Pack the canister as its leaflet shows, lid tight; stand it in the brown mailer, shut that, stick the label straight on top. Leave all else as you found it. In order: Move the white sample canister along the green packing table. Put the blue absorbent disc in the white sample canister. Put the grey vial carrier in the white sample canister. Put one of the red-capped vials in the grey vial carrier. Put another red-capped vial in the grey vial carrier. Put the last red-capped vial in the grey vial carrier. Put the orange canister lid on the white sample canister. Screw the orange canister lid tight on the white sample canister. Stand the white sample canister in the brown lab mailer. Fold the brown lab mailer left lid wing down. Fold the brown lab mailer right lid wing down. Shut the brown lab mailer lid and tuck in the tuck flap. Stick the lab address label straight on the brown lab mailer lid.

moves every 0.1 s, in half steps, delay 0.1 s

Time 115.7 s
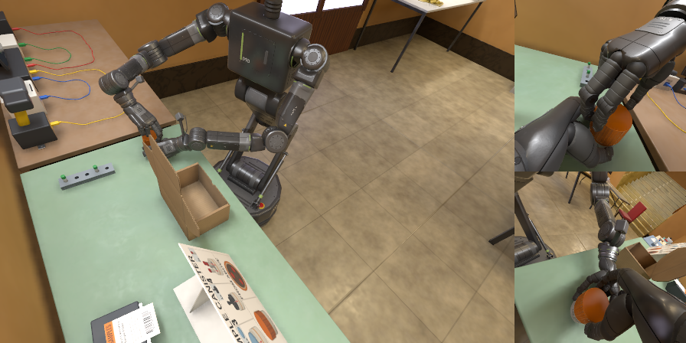C549 R419691450500600500593500464068t515505624i524588625m507588626r490540566l478539559e408651532 L420707449441559555568500573051t515486624i523420625m506420625r490457556l478459551e544678448

R503496501500414500500
R502496499500458500500
R501498502501488502500
hold
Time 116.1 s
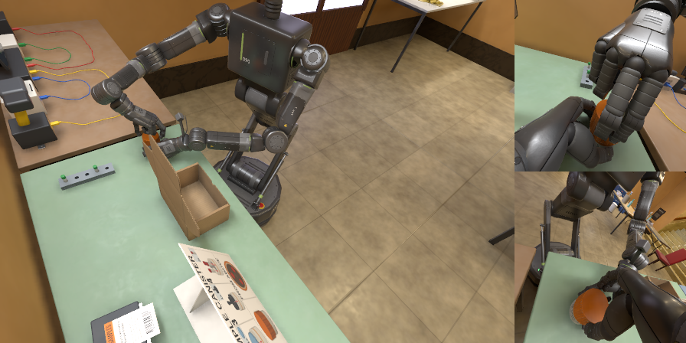C549 R420691450501600500599499512068t515505624i524588625m507588626r490540566l478539559e411647517 L420707449441559555568500573051t515486624i523420625m506420625r490457556l478459551e544678448

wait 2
Lt502473495
R504500500
hold
R503500501
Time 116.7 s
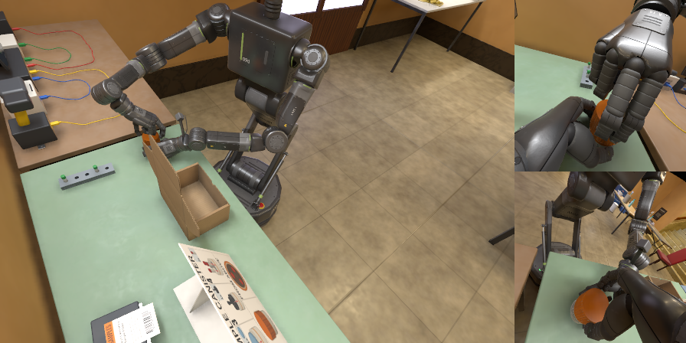C549 R419691450500600500599500512068t515505624i524588625m507588626r490540566l478539559e411646517 L420707449441559555568500573051t515486624i523420625m506420625r490457556l478459551e544678448

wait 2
R502498499m500499500
R502504499t500505500i500495500m500495500
R503510501
R503508501i500495500m500495500
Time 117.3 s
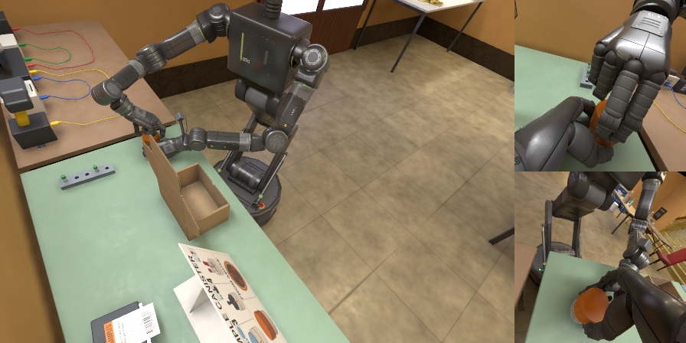C549 R419691450500600500599500512066t515506625i524587625m506587626r490540566l478539559e411647517 L420707449441559555568500573051t515486624i523420625m506420625r490457556l478459551e544678448

R503502501500502500500t500504500i500495500m500495500
R503500501500516500500i500498500m500498499
R503500501500534500500t500514499i499494500m500494499r500500498l501501498
R501500502500566500500t501524497i499490499m499489498r500500497
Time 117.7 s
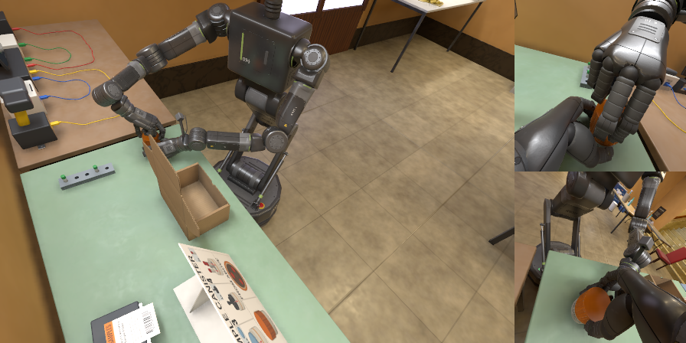C549 R420693450500600500600500509059t515509624i524583625m507583626r490540566l478539559e411647518 L420707449441559555568500573051t515486624i523420625m506420625r490457556l478459551e544678448

R500500500498592501500t502527496i499488499m499487498l501501497
R503500501498608501500t502527495i499486498m499486497r500500497
R503500501500612500500m500485497r500500497l500500498
R502498499500614500500l500500498
